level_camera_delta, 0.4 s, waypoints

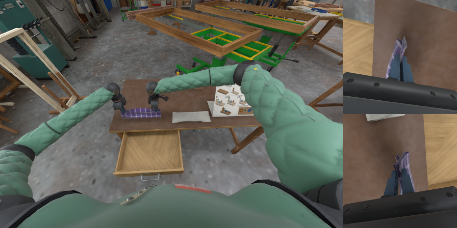R -114 672 565, 0 100 0, 4 0 -100, 10. L -362 673 553, 0 100 0, -4 0 100, 4. Base. Head -3 52. Camera 1640, 0 79 61, 100 0 0

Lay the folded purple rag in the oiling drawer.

R554514372501500500496 L555514371501499500498 B500500500
